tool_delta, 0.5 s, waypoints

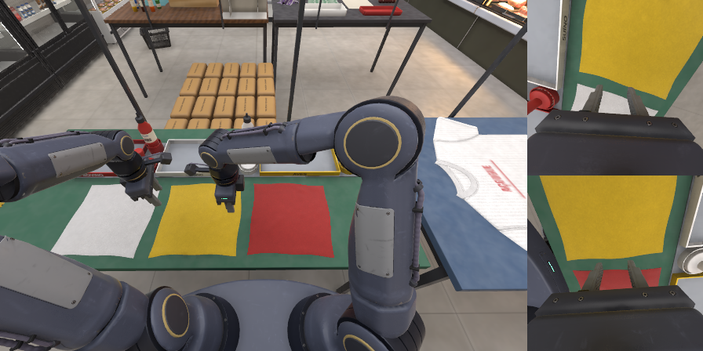R -96 554 333, 0 100 0, 0 0 100, 45. L -325 549 351, 4 100 7, 23 6 -97, 45. Base. Head 0 52. Camera 648, 0 79 61, 100 0 0

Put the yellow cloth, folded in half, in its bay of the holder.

R504498502500500499500 L509523507492495524500 B500500500 E499500
